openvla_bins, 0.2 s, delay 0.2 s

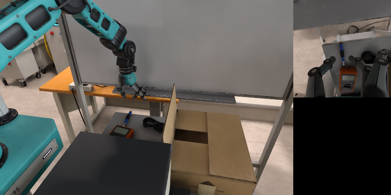R -81 -6 900, 4 84 54, 96 12 -27, 29, tips 0 -23 122, 19 84 111, 0 21 123, -19 85 109. Camera 1270, -4 -84 -53

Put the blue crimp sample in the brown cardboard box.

128 143 139 127 126 127 73 128 128 128 128 128 128 128 128 128 128 128 128
